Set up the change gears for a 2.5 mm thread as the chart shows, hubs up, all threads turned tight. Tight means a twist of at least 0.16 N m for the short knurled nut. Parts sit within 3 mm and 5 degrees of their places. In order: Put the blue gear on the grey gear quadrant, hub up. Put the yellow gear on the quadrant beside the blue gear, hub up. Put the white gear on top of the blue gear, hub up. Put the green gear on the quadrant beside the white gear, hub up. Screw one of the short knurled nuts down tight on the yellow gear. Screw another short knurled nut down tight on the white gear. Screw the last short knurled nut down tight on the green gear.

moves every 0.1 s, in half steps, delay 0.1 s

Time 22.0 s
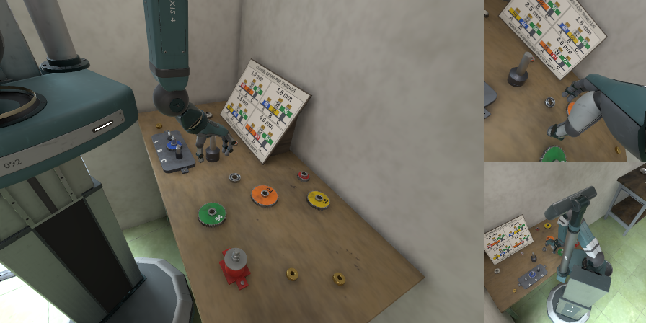C540 R493608383500600501585500552067t515506624i524588626m506588626e467467365

R571506396498534499500
R568506393498534499500
R564506391498534499500
R562506390498532499500
R559506388498532499500
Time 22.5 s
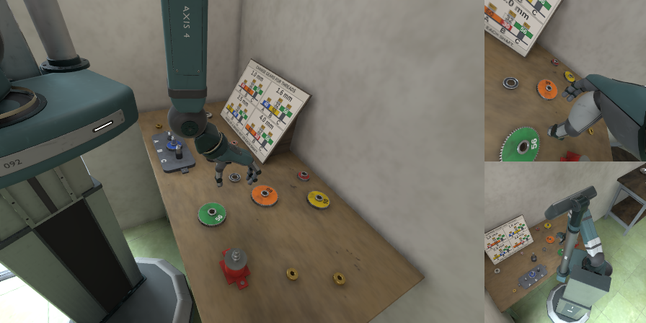C540 R510610358500600501597500524067t515506624i524588626m506588626e477469347

R557506387498532499500
R553506386498530499500
R551506385498530499500
R548506383498528499500
R545506384498528499500
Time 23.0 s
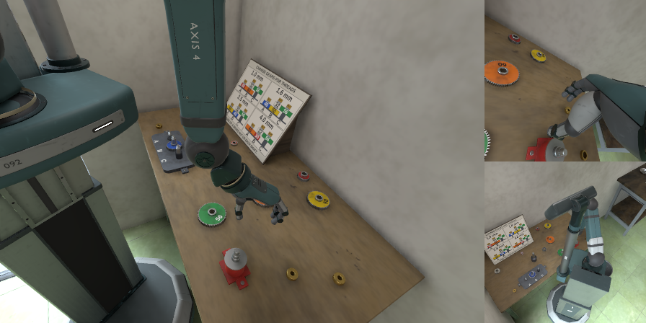C540 R524611330500600501600500497067t515506624i524588626m506588626e481471329

R541510384498526499500
R539512384498526499500
R537516383498524499500
R533518381498524499500
R529520381500522500500
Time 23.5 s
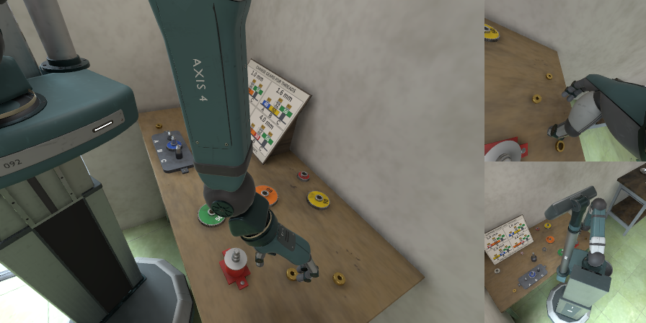C540 R534614301500600500597500475067t515506624i524588626m506588626e483476312

R528520383500522500500
R524518388498520499500
R520516395498518499500
R515514410498514499500
R511512428498512499500
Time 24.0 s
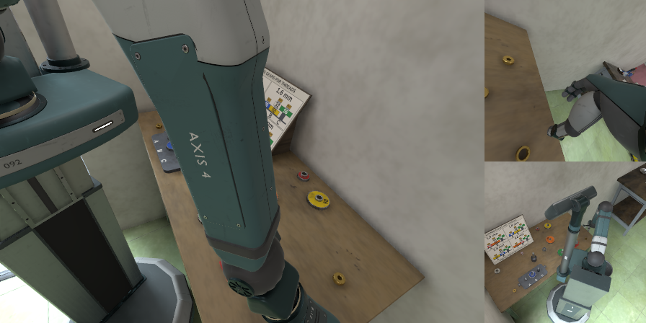C540 R541619274500600500591500458067t515506624i524588626m506588626e483484297

R506508450500508500500
R503504466500506500500
R501502483
hold
R499500497
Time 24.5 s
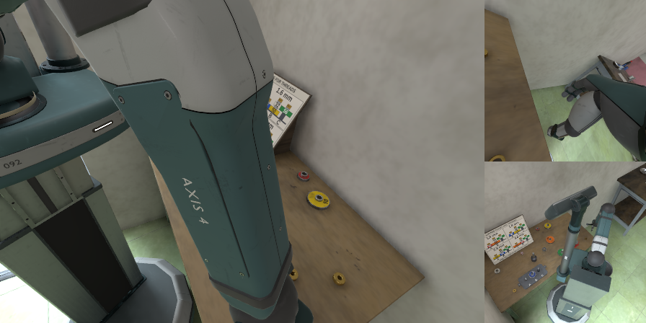C540 R542621264500600500588500453067t515506624i524588626m506588626e482488292

hold
hold
hold
B500500503
B499500510
B497500522
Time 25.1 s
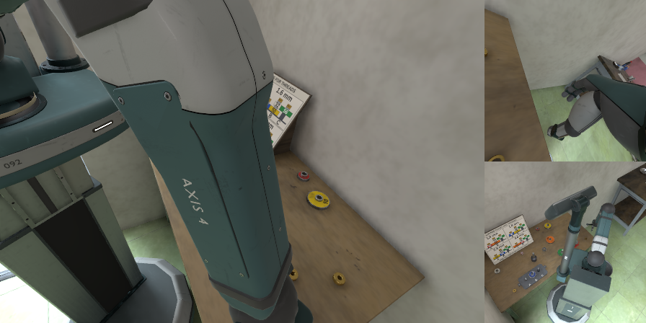C540 R543621264500600500588500453067t515506624i524588626m506588626e482488292

R501498503 B495500534
R501498503 B494500545
B493500555
R500500500 B492500563
R499500502 B491499570
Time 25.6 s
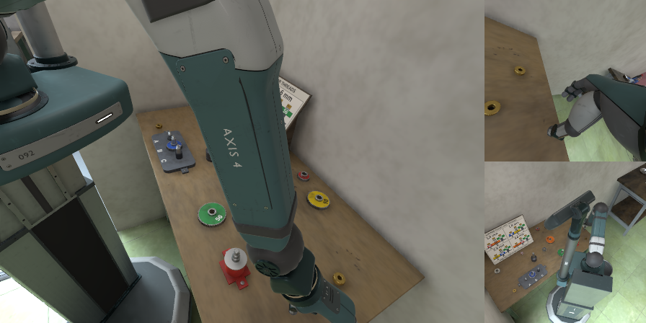C540 R549621288500600500594500467067t515506624i524588626m506588626e485488304

B491499576
R500500503 B490499581
B489499582
B489499583
B490499581
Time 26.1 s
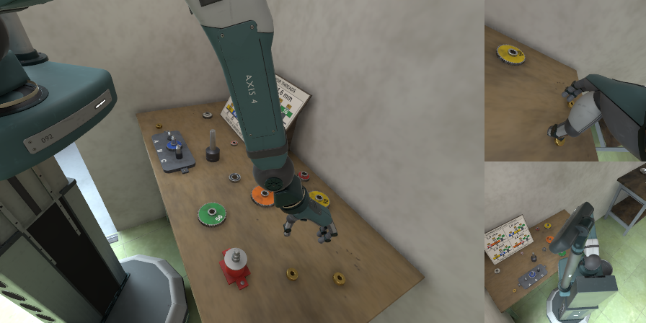C540 R552621334500600500600500494067t515506624i524588626m506588626e486488330

B490499579
B491499573
B491499568
B492499560
R501500497 B493499551
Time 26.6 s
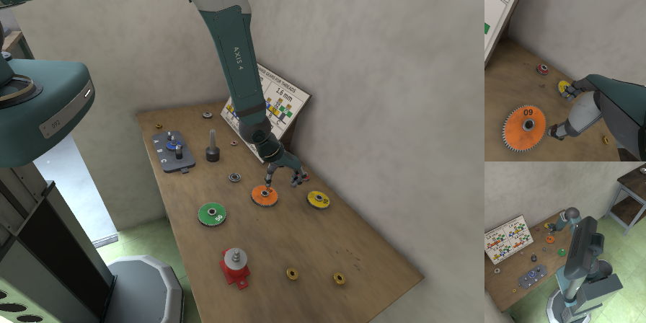C540 R543621376500600500598500521067t515506624i524588626m506588626e480488356

B495500540
B497500529
B498500517
R501500497
hold
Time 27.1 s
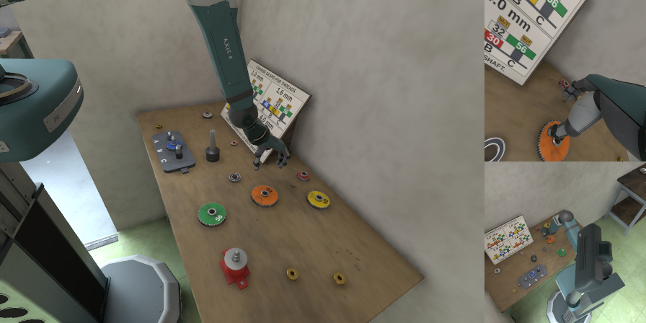C540 R536621393500600500595500532067t515506624i524588626m506588626e475488368

hold
hold
hold
E496500
E477500
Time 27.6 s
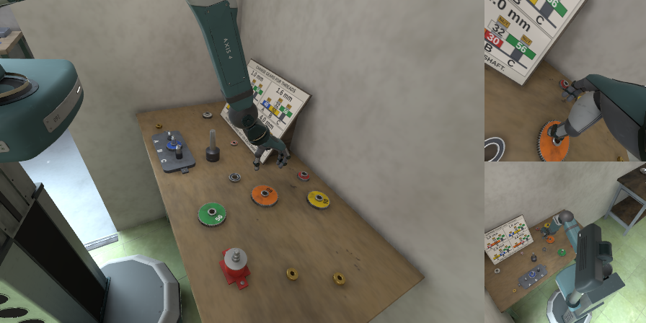C540 R536621392500600500595500532067t515506624i524588626m506588626e475488368

E446500
E412500
E389500
E383500
E397500
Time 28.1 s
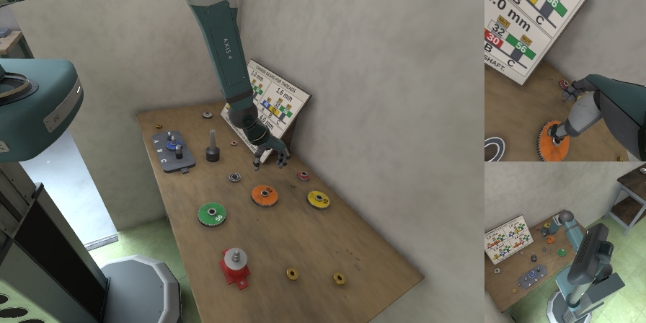C540 R536621392500600500595500532067t515506624i524588626m506588626e475488367

E428500
hold
hold
hold
hold
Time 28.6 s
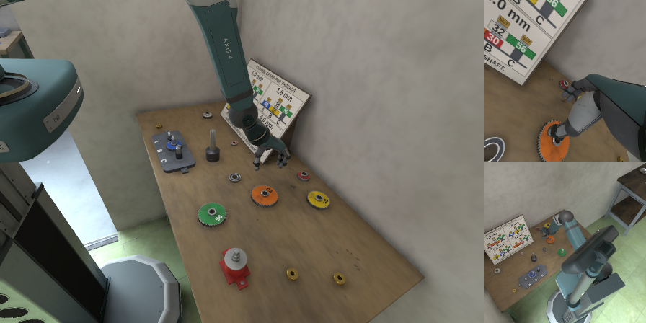C540 R536621392500600500595500532067t515506624i524588626m506588626e475488367

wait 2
R511502495500502500500t501497500i500503500m500503500
R523506491t501486500i500514500m500514500
R539510485500504500500
R552514479500506500500
R567518475500508500500
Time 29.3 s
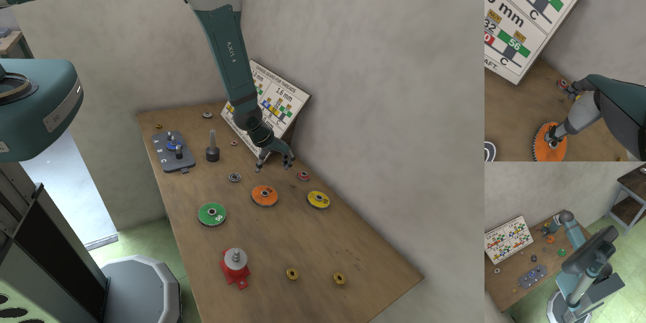C540 R541622391500600500595500530090t515494625i524600626m506599626e476491366

R580520469501510498500
R590524466501510498500
R595526462500510500500
R591524464500510500500
R582520466501508498500
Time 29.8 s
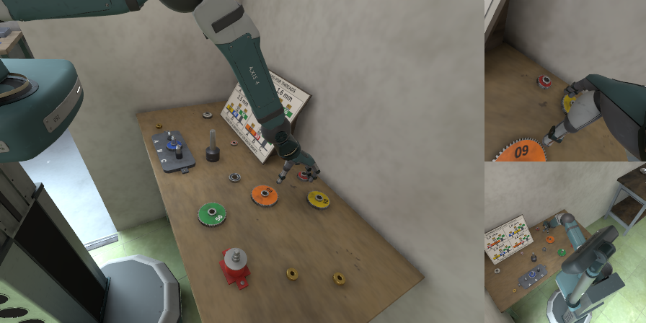C540 R561628383499600500598501522095t516492624i524602626m506602626e482505361

R566516472499506497500
R553514477499504497500
R539510485501504498500
R527506489
hold
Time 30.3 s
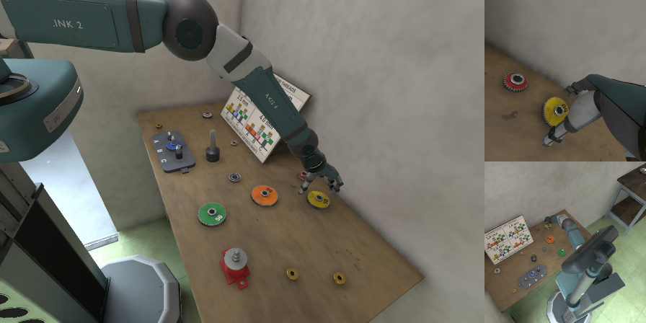C540 R577632377500600500599500517095t516492624i524602626m506602626e484521357

hold
R501500498
hold
hold
R504512501t500505500i500497500m500496500
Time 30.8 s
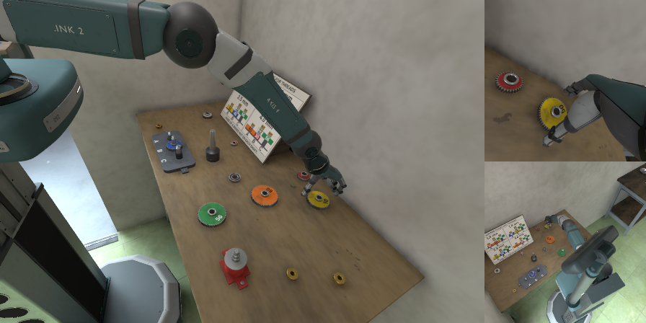C540 R579632376500600500599500516095t516492624i524602626m506602626e484523356

R506524502
R506534502t499505500i500497500m500496500
R506532499i500497500m500496500
R503526499t500504501i500499500m500498500
R500518500t500516501i500494501m500493500
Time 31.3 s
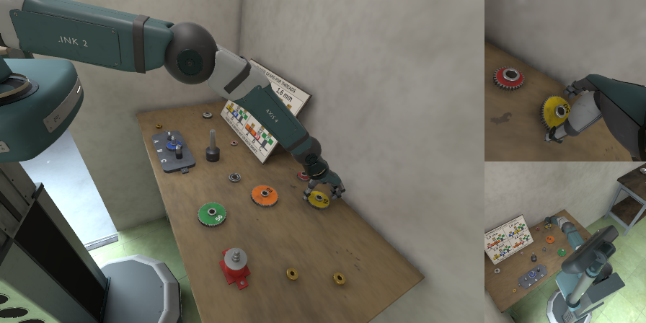C540 R580638376500600500599500516085t515497624i524598626m506597626e484531356

Rt500504501i500499500m500498500
Rt500512501i500495501m500493500
R500502500500500500500t500493499i500501499m500502500
Rt500492498
Rt500490498i500500499m500501500
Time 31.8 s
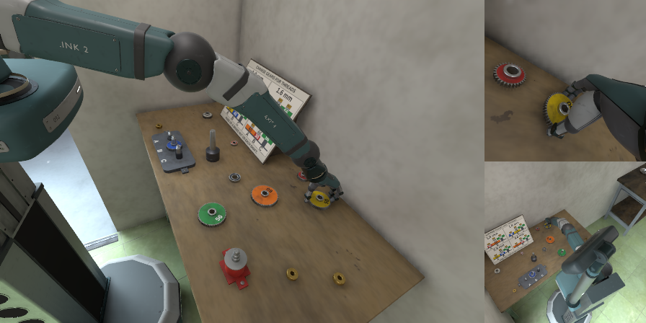C540 R580640376500600500599500516072t515505626i524593627m506592626e484534356

R500500500t500495499i500497499
R500498500t500499500i500496500
Ri500495500
Ri500494500
Rt500505501i500498500m500498500
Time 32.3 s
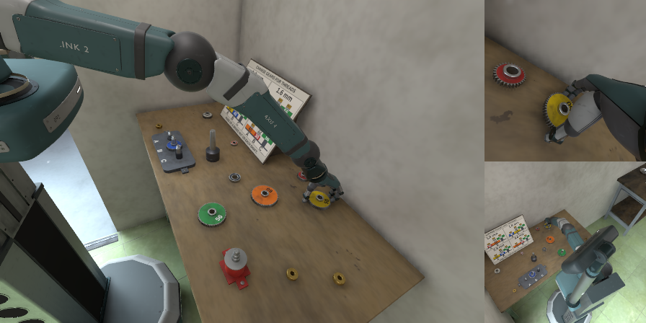C540 R580640376500600500599500516079t515497624i524590625m506593625e484534356

Rt500513501i500495500m500495499
Rt501520501i499493500m500491499
Rt501518500i499492500m500492499
Rt501518499i499488500m500491500
Rt501518499
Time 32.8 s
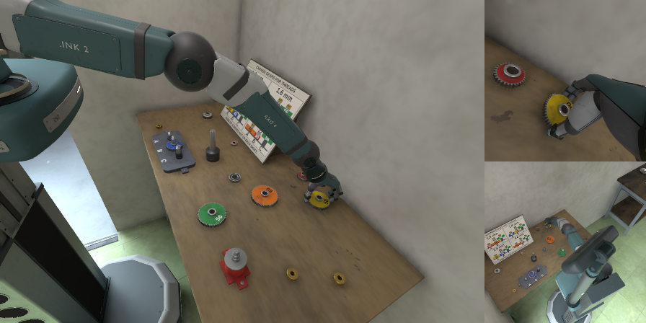C540 R580640376500600500599500516068t515505625i524588625m506588625e484534356

R500498500m500491499
R491490503500498500500
R479482510
R464472519500496500500
R450462525500494500500
R435454534500492500500
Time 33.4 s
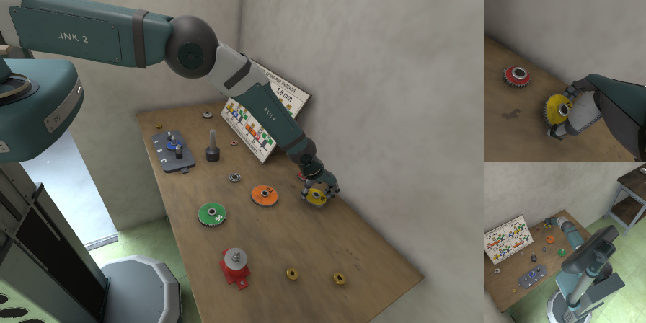C540 R576638378500600500598500518067t515505625i524587625m506587625e484526358

R422452542500490500500
R410452549499490502500
R405452550501488503500
R402452551501488503500
R401452552499486502500
